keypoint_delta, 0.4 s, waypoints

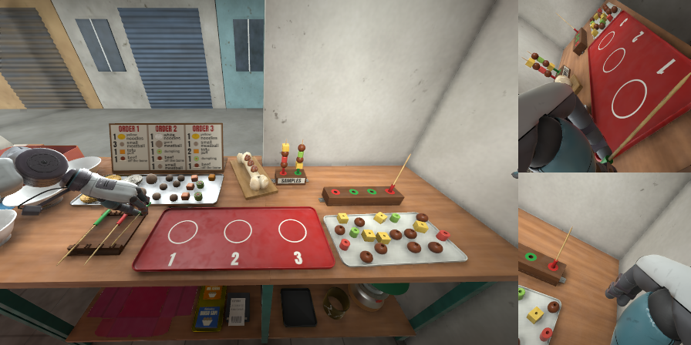R 648 240 285, 0 100 0, 17 0 98, 119, tips 21 -14 152, 30 130 154, 6 130 155. L -409 439 415, 4 96 27, -99 8 -14, 0, tips 21 -44 153, 24 -72 156, 9 -55 84. Base. Head 10 34. Camera 509, 0 56 83, 100 0 0

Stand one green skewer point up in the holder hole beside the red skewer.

R500500500500500500500499500t500500500 L595488528519507466518504470t501494498i501506498m500500499 B500500500
